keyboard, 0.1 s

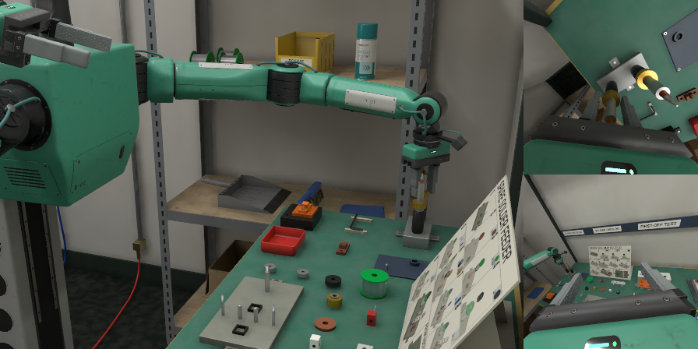R -221 92 767, 96 28 3, 2 3 -100, 110. L 397 509 1352, 2 100 2, -90 3 -44, 38. Base. Camera 622, 0 33 95, 100 0 0

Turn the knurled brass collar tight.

L> q12
